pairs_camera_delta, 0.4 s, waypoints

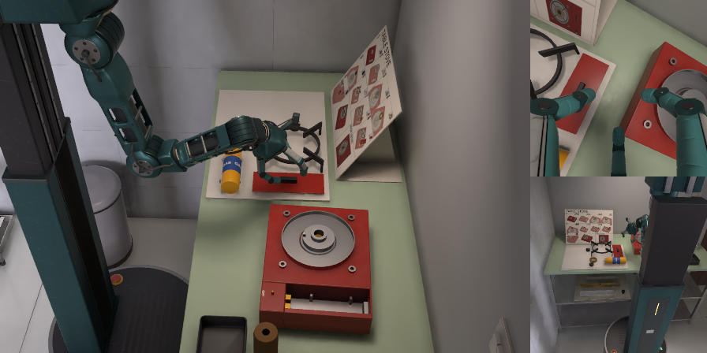R 64 -20 1757, 49 60 63, -8 76 -65, 70, tips 0 -45 152, 38 22 152, -37 21 152. Base. Camera 1370, 1 -71 -70

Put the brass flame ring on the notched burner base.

position x=-52 y=-92 z=+103 rotation rx=+9.4 ry=-2.7 rz=+1.9 grip=+7 thumb thumb_x=+0 thumb_y=-2 thumb_z=+0 index index_x=+3 index_y=+2 index_z=+0 middle middle_x=-4 middle_y=+2 middle_z=+0 | base forward=+0 left=+0 turn_left=+0.0
